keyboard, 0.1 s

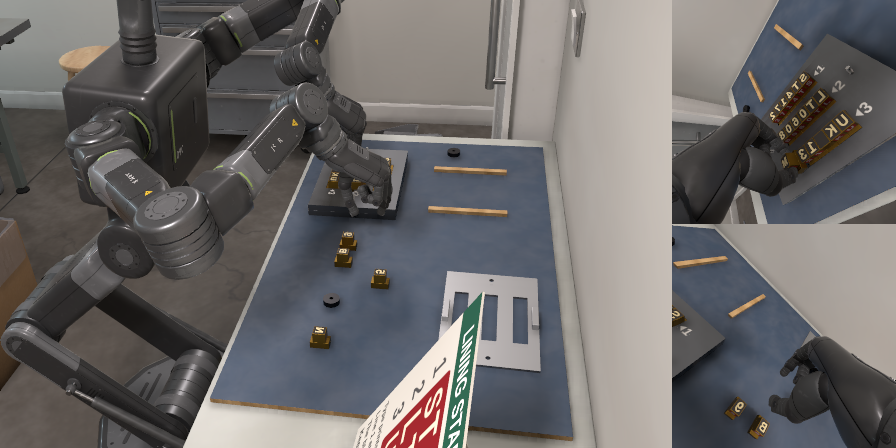R 23 682 1084, 0 100 0, 100 0 -1, 17, tips 15 24 125, 15 70 126, 7 44 75, -10 40 66, -21 39 60. L -17 726 1382, -10 95 30, -97 -16 17, 7, tips 16 -30 124, 16 -60 126, 7 -45 62, -10 -43 56, -22 -41 51. Base. Camera 1670, -2 55 84, 100 5 0

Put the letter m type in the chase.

R> x1 L> d2 f1 s1 i1 l1 x7
